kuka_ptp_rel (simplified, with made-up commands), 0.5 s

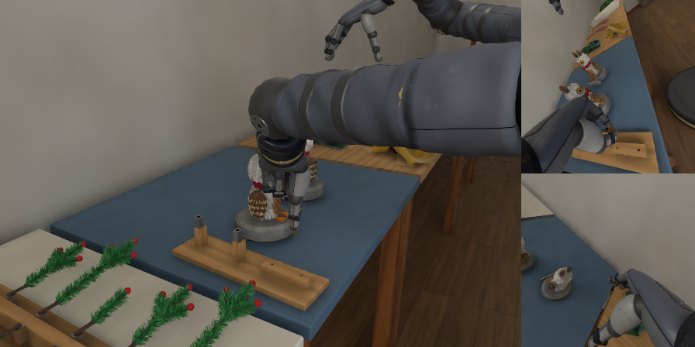R joints 98 50 -68 123 -106 99 -112, 479 -171 320, 0 0 -100, 100 0 0, 96, tips 15 -12 123, 21 106 124, 4 106 125, -13 107 122, -28 104 102. L joints 91 77 -102 109 116 -54 -53, 450 293 112, 0 0 -100, -29 96 0, 1, tips 15 -36 125, 16 -59 126, 6 -44 65, -10 -41 58, -22 -41 52. Torso joints 665. Base. Camera 245 855 410, 40 -85 -35, -91 -42 -1

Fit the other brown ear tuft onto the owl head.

R: PTP_REL {A1 0.09, A2 -0.05, A3 0.05, A4 -0.11, A5 0.09, A6 0.06, A7 -0.06}
L: PTP_REL {A1 12.51, A2 -7.36, A3 -3.63, A4 8.97, A5 -28.95, A6 3.59, A7 62.16}
L: GRIP(0.2)
SET_torso({t1 -0.9})
